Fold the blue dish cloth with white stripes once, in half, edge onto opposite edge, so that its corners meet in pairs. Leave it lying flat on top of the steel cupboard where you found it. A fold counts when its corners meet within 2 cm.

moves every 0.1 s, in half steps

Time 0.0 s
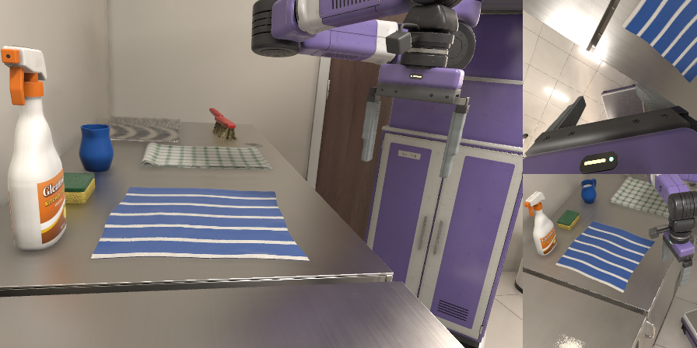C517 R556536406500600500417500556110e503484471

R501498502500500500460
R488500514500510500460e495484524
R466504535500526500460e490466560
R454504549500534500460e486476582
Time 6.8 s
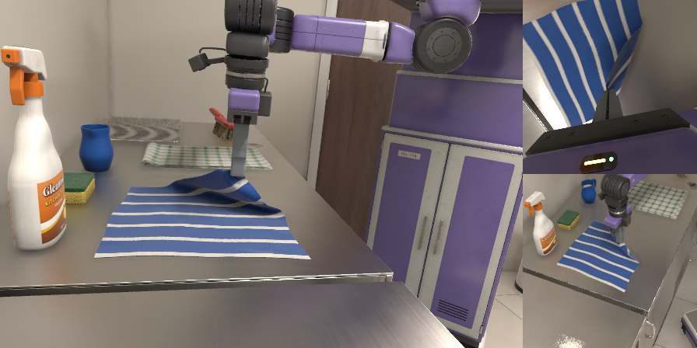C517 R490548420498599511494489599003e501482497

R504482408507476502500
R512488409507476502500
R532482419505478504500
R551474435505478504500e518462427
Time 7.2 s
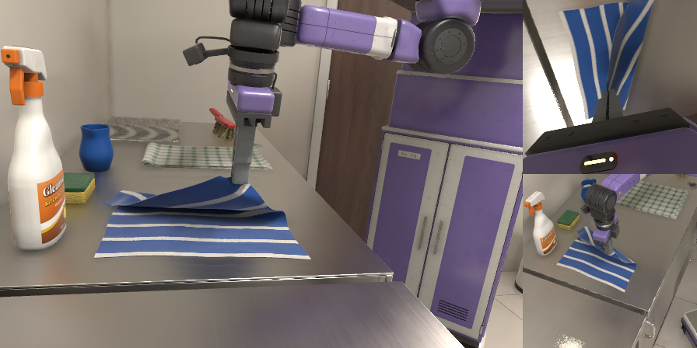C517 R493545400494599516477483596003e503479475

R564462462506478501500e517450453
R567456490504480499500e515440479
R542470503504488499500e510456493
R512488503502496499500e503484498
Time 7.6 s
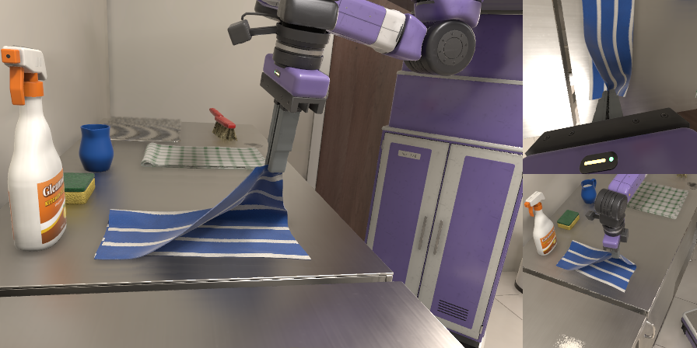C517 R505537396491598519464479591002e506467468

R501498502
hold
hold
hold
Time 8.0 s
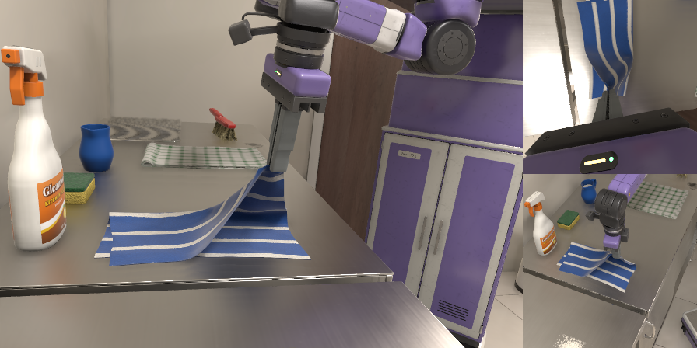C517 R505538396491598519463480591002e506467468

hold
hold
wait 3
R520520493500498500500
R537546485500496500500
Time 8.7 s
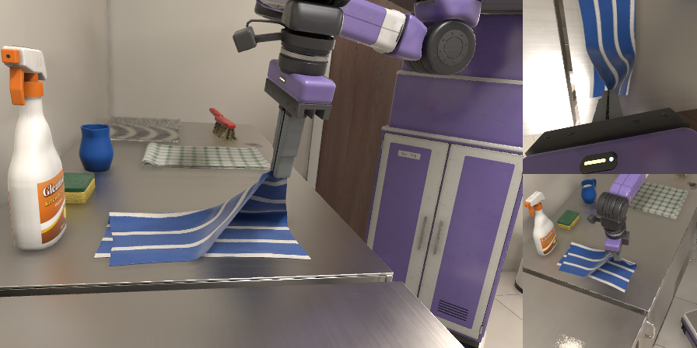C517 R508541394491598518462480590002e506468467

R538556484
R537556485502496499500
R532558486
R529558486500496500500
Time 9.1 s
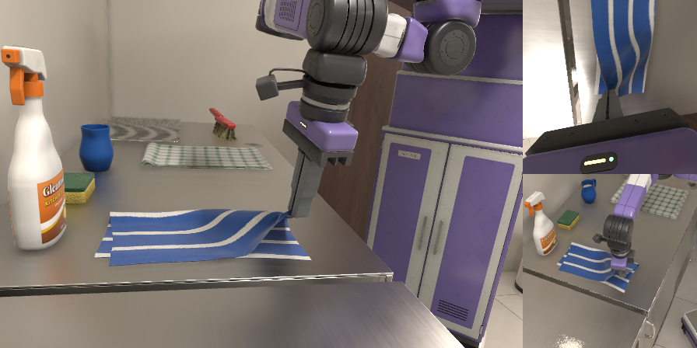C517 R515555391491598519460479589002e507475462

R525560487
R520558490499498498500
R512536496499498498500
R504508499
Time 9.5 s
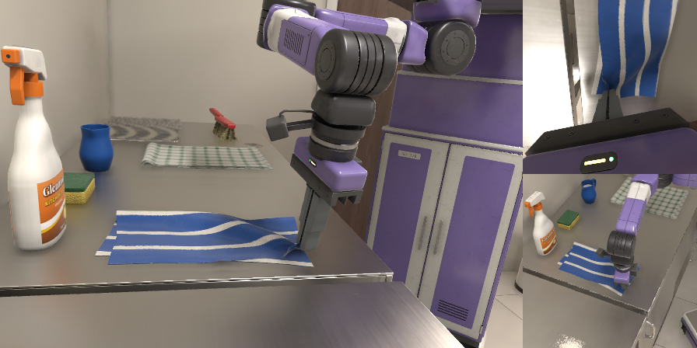C517 R519565389491598519459479589002e507482458

hold
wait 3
R500496503
hold
hold
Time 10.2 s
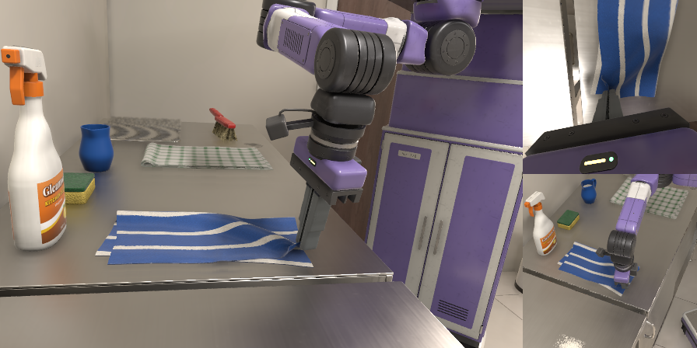C517 R519565389491598519459479589002e507482459

hold
hold
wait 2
R501498502500500500537
hold
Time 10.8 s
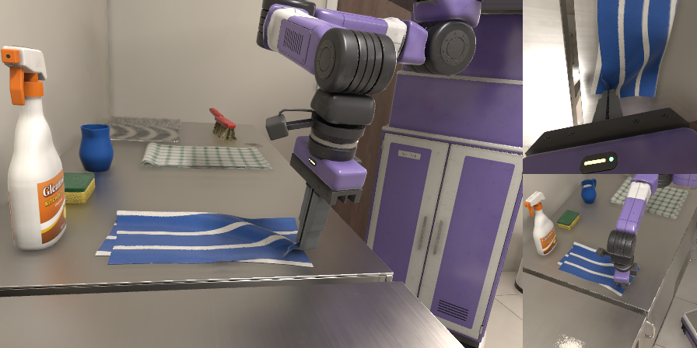C517 R519565389491598519459479589008e507482459

hold
hold
hold
hold
R500498500493500498500
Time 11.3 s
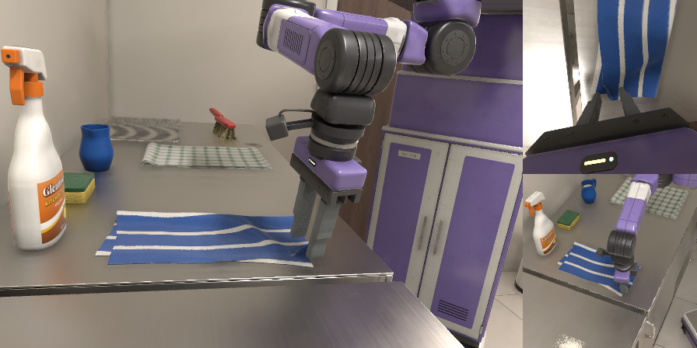C517 R519565389491598519459479589039e507482459

R500502500478500491500
R504504495469500485500
R508502484467500485500
R514498475474500489500
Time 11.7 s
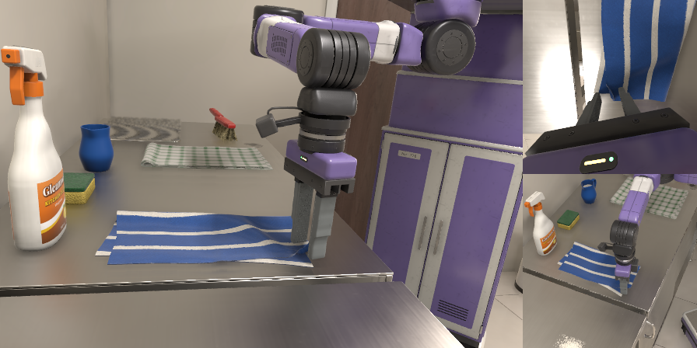C517 R519566387500600499458501591039e503486471

R514498472488500494500
R514500472
R514502475
R510502483
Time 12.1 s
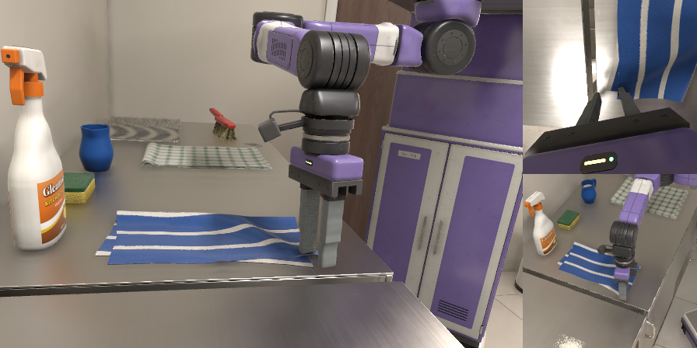C517 R522566381503600494458507590040e504488469

R504504492
R502504499
hold
hold
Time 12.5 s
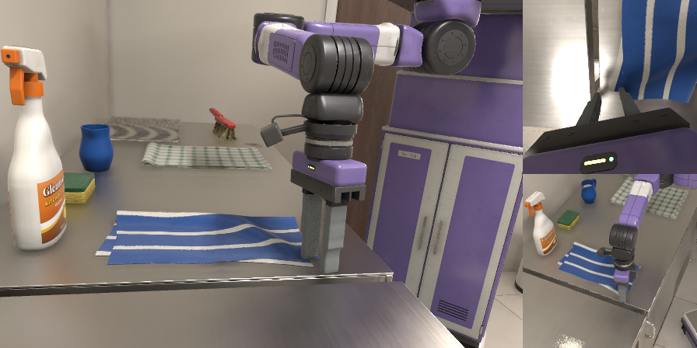C517 R523567380503600494458507590040e504489468

hold
hold
R500460503501508502500
R496424505504518502500
R482414503506520501500
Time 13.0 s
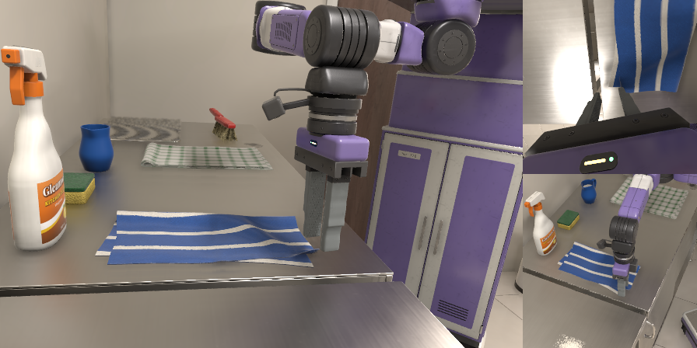C517 R522557381502600495466505594039e504484468

R468420501504520499500
R450430500503520500500
R437442499504520502500
R427458499506520501500
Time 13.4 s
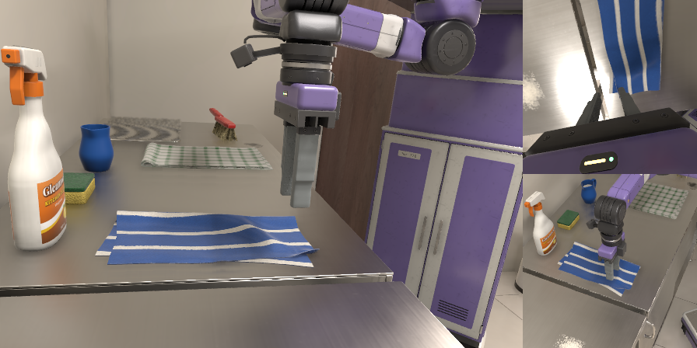C517 R509543380501600498481502598039e505475467

R426472497504518502500
R454486499501512502500
R487494500501504502500
hold
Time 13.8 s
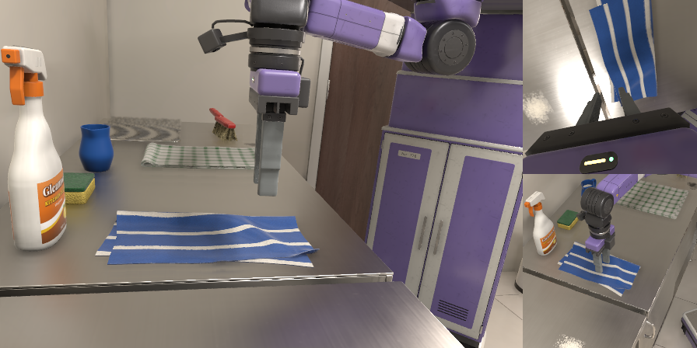C517 R501541380500600500488500599039e506473465

hold
R463500500500506507488
R423502497502510513500
R414504494503512515500
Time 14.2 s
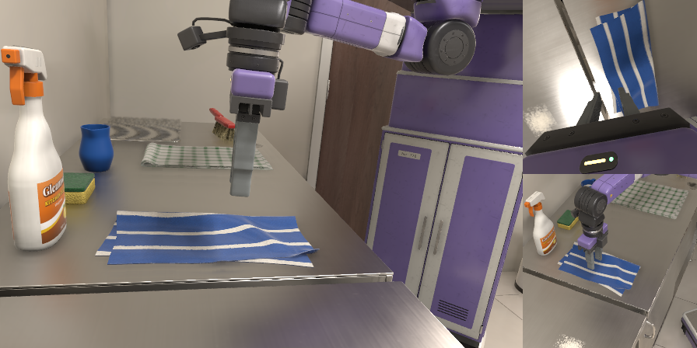C517 R490541380494600502493498600028e506473464

R415508493502512516500
R414510491502514516500
R414514489502514516500
R418520483502512516500
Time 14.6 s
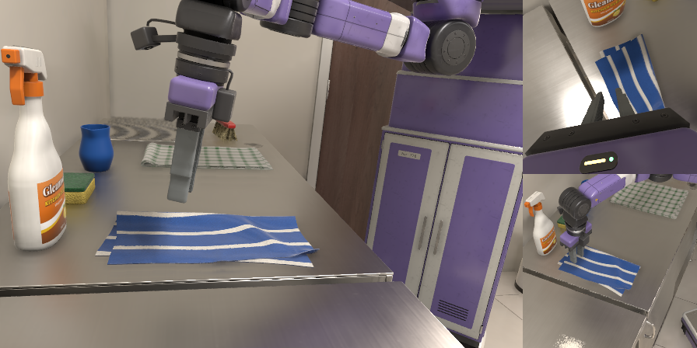C517 R471545377484599505504496600027e509474456

R421528481502512516500
R426536480502512516500
R433538480502512516500
R459526488
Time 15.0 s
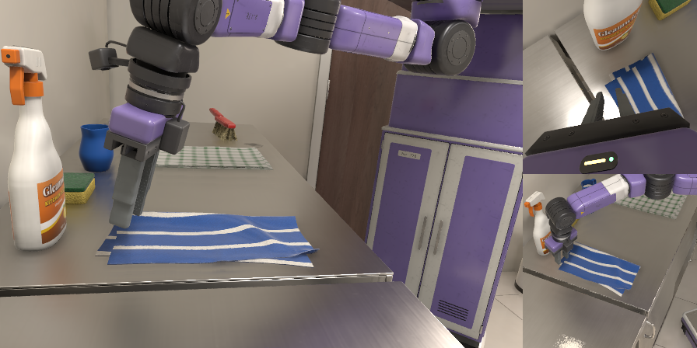C517 R456553373475596509513495599027e516481442

hold
R497498500500500503500
hold
hold
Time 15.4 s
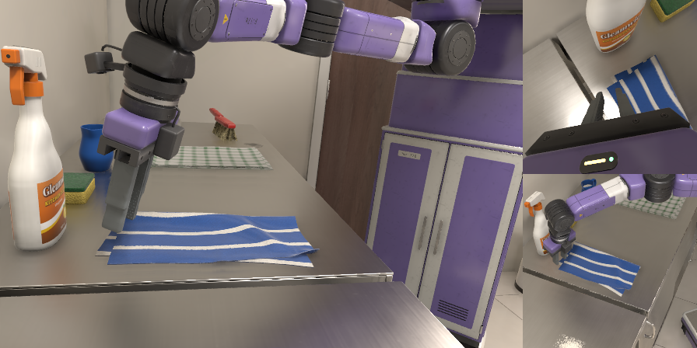C517 R455553373473596509513495599027e517482440

R493516508501506502500
R486536515501512502500
R488544511501514502500
R492542506502514503500
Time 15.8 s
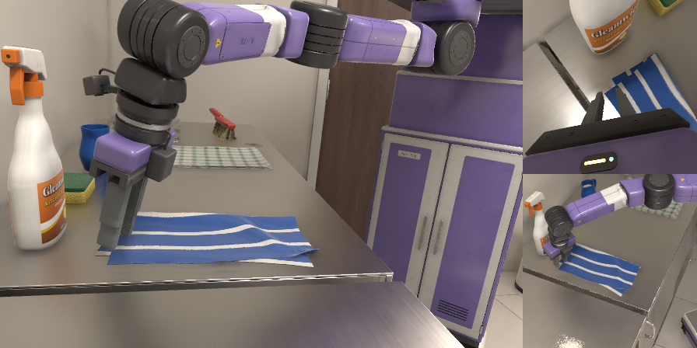C517 R452561375473596512522494597027e519487437

R497534502
R500522503
R498514501500500500500
R500510500
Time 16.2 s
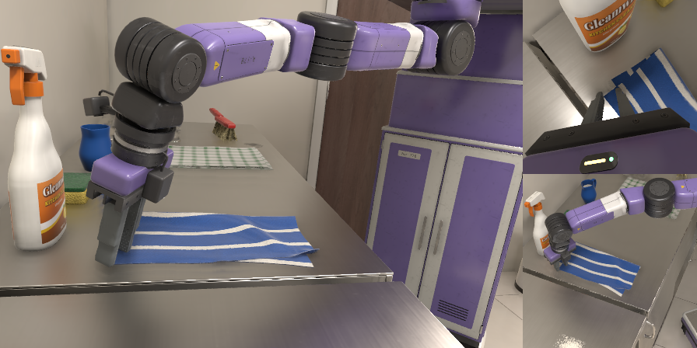C517 R452567375473595513524493597027e522491433

R503504500
hold
hold
R501498504500500500494
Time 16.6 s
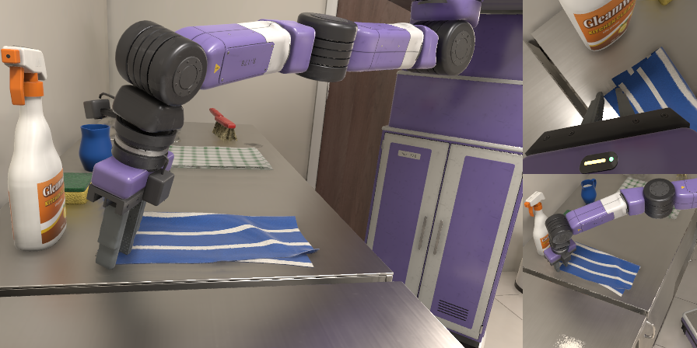C517 R452567375473595513524493597028e522492433

R502498506
R503498508
R503498508500500500494
R502498506
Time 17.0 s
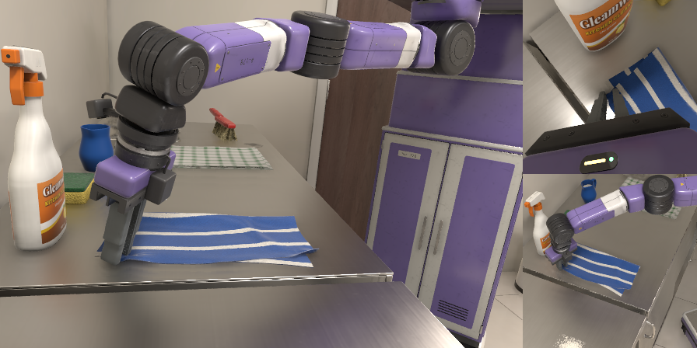C517 R452567376473595513524493597016e520491436

R502498506500500500494
R502498506
R502500506500500500497
R503500508
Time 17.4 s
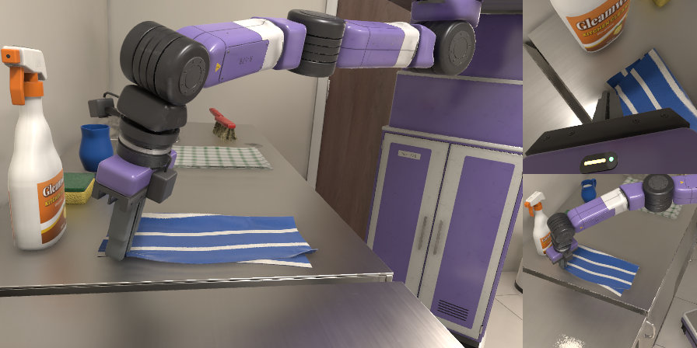C517 R452567377473595513524493597003e518490438

R503500508500500500497
hold
hold
hold
R504478509499502496500
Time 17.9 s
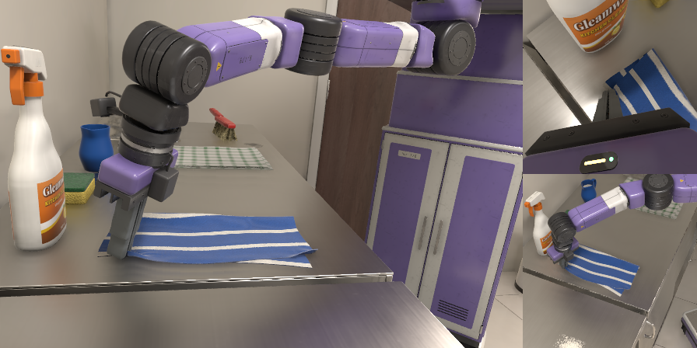C517 R452567378473595513524493597002e517490440

R507456517500502493504
R509446523500502493500
R513448525501502492500
R515448524500504490500
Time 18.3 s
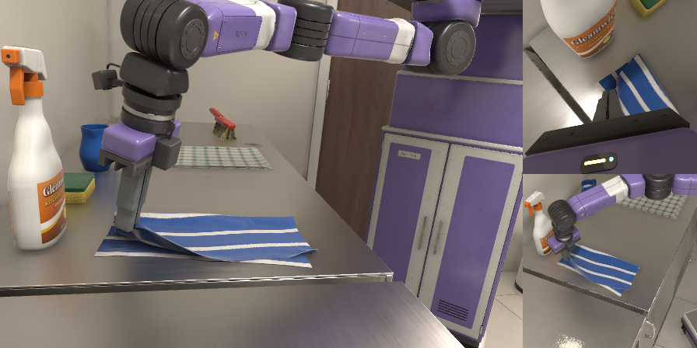C517 R454557383478597514525492596002e513483446

R517448523500504490500
R514446522501502492500
R510450520501502492500
R506468511
